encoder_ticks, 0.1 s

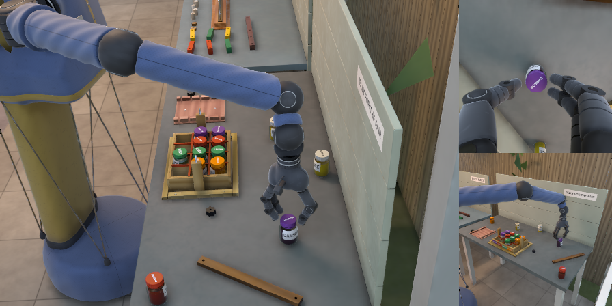R joints 100 33 -128 51 -69 26 -55, 977 -519 96, 0 0 -100, -97 25 0, 52, tips 0 -38 176, 15 36 178, -15 36 178. Torso joints 694. Base. Camera 1213 -1734 1185, -25 78 -58, 96 27 -6
3191,2426,592,2631,1260,2347,1417,52,0,-38,176,15,36,178,-15,36,178,694,0,0,2048

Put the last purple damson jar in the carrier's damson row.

3182,2427,594,2630,1267,2342,1419,43,0,-34,176,15,32,178,-15,32,178,694,0,0,2048
